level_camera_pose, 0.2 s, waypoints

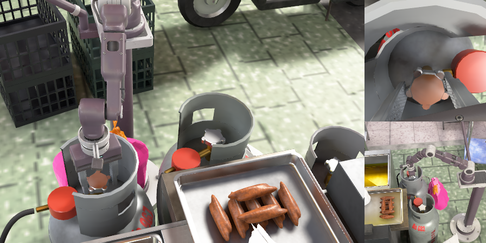R -151 956 703, 0 100 0, -90 0 -43, 63. Camera 948, 4 71 70, 100 -6 0
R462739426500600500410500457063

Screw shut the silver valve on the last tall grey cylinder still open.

R462739425500600500401499510053
